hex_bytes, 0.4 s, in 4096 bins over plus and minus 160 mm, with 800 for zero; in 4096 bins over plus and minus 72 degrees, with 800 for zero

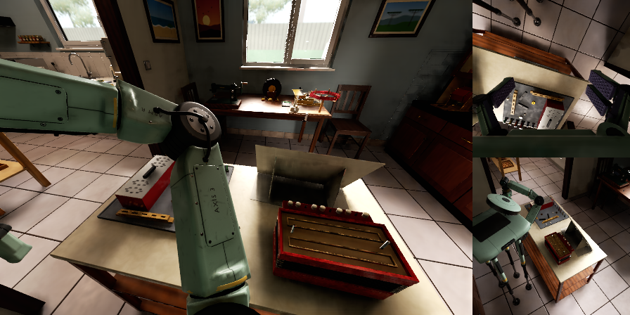R -352 229 88, 0 100 0, -99 0 -13, 120. Base. Camera 572, 0 58 82, 100 0 0

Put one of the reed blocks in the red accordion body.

8008008008008008000018509907C7
